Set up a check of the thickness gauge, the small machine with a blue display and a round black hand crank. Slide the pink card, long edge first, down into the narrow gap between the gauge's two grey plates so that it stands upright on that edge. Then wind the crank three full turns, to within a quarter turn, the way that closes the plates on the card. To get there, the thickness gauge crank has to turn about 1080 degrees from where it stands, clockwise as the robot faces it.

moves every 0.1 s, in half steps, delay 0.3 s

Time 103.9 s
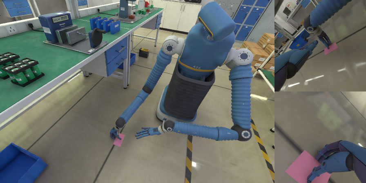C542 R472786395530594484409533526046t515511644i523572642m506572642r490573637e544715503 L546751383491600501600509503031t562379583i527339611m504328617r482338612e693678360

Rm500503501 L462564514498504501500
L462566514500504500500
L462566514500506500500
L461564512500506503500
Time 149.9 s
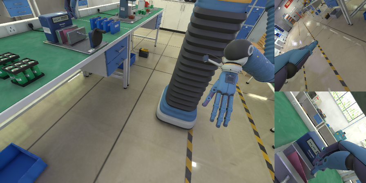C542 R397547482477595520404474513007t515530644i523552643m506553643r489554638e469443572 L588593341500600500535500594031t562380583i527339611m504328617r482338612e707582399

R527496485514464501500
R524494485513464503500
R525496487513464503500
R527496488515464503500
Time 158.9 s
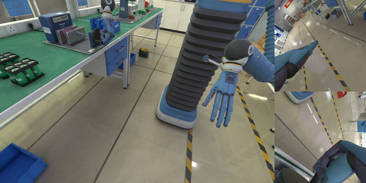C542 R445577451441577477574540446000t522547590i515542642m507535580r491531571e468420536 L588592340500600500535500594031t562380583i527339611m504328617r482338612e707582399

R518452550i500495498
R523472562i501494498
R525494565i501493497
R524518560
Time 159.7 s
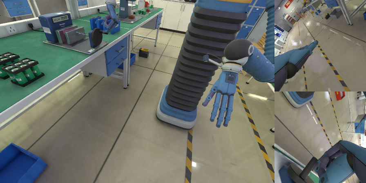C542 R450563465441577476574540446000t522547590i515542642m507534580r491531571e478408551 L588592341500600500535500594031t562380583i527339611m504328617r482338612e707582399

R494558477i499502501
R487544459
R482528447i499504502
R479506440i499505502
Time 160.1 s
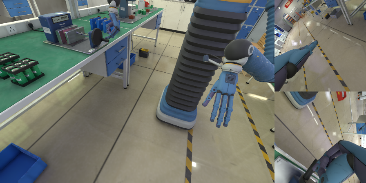C542 R451576469441577477574540446000t522547590i516537640m507534580r491531571e472418553 L588592341500600500535500594031t562380583i527339611m504328617r482338612e707582399

R480482439i499505502
R484462446i499505502
R488446458i499505502
R492434475 L503496503
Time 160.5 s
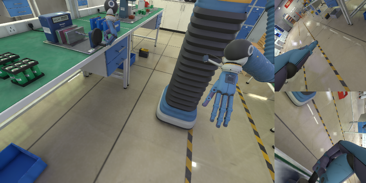C542 R447583459441578477574540446000t522547590i516539641m507534580r491531571e466425542 L588593340500600500535500594031t562380583i527339611m504328617r482338612e707582399

R499428496
R504430515
R511438535i500497498
R519456551i500496498
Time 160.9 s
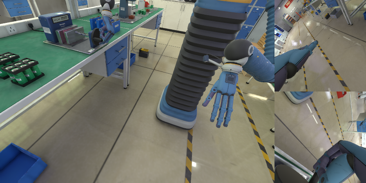C542 R444574450441577477574540446000t522547590i515545644m507534579r491531571e469417535 L588592340500600500535500594031t562380583i527339611m504328617r482338612e707582399

R523474562i500495498 L501496502
R525496565
R524516563i500495498
R519538551i501494498
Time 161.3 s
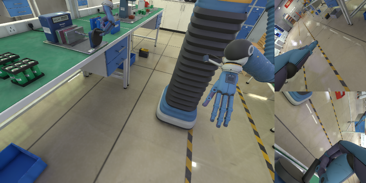C542 R446562455441577477574540446000t522547590i515547643m507534581r491531571e476408542 L588592341500600500535500594031t562380583i527339611m504328617r482338612e707582399

R515552534i501494498
R508560516
R502564499i500495498
R494558477
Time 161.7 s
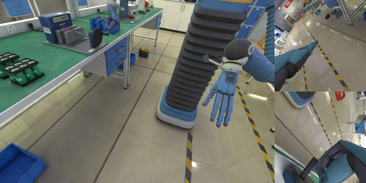C542 R451566467441577476574540446000t522547590i515543642m507534580r491531571e477410553 L588592341500600500535500594031t562380583i527339611m504328617r482338612e707582399

R487544456i499502501
R482524444
R479504440
R480482441i499504502
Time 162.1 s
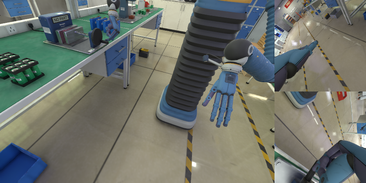C542 R451579467441577477574540446000t522547590i516536640m507534580r491531571e470422551 L588592341500600500535500594031t562380583i527339611m504328617r482338612e707582399

R482462447i499505502
R487446459i499505502
R492434475i498506502
R501428494i498507502
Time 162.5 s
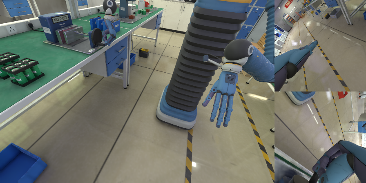C542 R446582455441578477574540446000t522547590i516537641m507534580r491531571e466424540 L588592340500600500535500594031t562380583i527339611m504328617r482338612e707582399

R503428510i498506502m500501502
R507438520500500500500m500501503
R511458532i500499500 L500498500
R512476529i500498499m499500500
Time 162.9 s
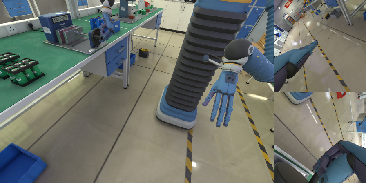C542 R445571451441577477574540446000t522547590i515544643m507534578r491531571e471415537 L588592341500600500535500594031t562380583i527339611m504328617r482338612e707582399

R507488518i500497499
Ri500496498m500500499 L503496503
Ri500496498
Ri501495498
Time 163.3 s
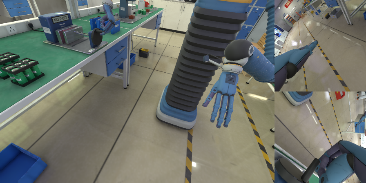C542 R446562455441577476574540446000t522547590i514548644m507535581r491531571e476407542 L588593340500600500535500594031t562380583i527339611m504328617r482338612e707582399

Ri500495499
R503496503i500495499 L503496500
Ri501494498
Ri501493497
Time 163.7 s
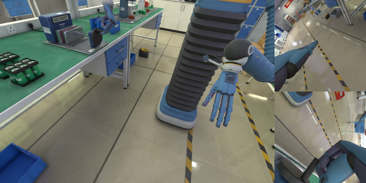C542 R446562456441577477574540446000t522547590i515546643m507535580r491531571e476407542 L588592341500600500535500594031t562380583i527339611m504328617r482338612e707582399

hold
Ri501495498
Ri500497499
R500494500
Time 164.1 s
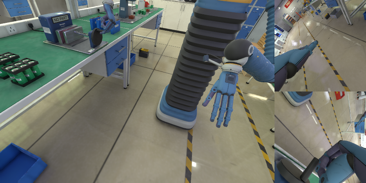C542 R446561456441577477574540446000t522547590i515542642m507535580r491531571e476407542 L588592341500600500535500594031t562380583i527339611m504328617r482338612e707582399

R496488493i500499500
R493476488
R486446493i499503501e518476506
R480420504e534460522
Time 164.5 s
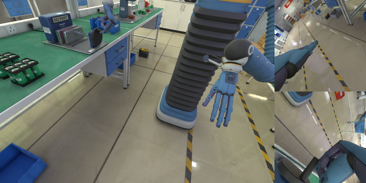C542 R446561456441577477574540446000t522547590i516539641m507535580r491531571e476407542 L588592341500600500535500594031t562380583i527339611m504328617r482338612e707582399

R466412515e537458529
R454416520e533466527
R445428522i500501500e525478526
R445442522e517488520
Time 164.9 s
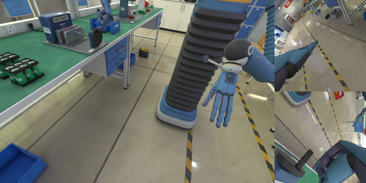C542 R443552454441577477574540446000t522547590i516541642m507535580r491531571e481400544 L588592340500600500535500594031t562380583i527339611m504328617r482338612e707582399

R457456517e509494514
R473470512e504496505
R489484506
hold
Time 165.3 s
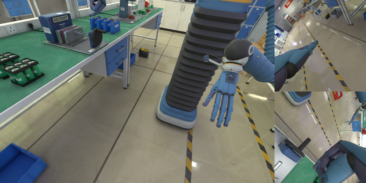C542 R432537459441577476574540446000t522547590i516542642m507535580r491531571e488394550 L588592341500600500535500594031t562380583i527339611m504328617r482338612e707582399

hold
hold
hold
hold
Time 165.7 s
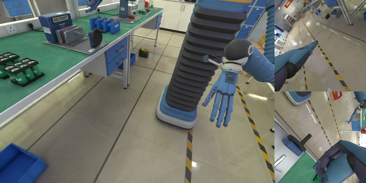C542 R428534460441578477574540446000t522547590i516542642m507535580r491531571e489393551 L588592341500600500535500594031t562380583i527339611m504328617r482338612e707582399

hold
hold
hold
hold
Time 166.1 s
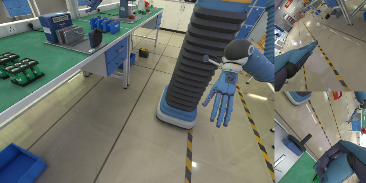C542 R428534460441577477574540446000t522547590i516542642m507535580r491531571e489393551 L588592341500600500535500594031t562380583i527339611m504328617r482338612e707582399

hold
hold
hold
hold
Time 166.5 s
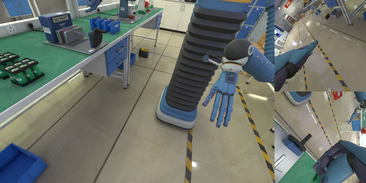C542 R428534460441577477574540446000t522547590i516542642m507535580r491531571e489393551 L588592341500600500535500594031t562380583i527339611m504328617r482338612e707582399

done
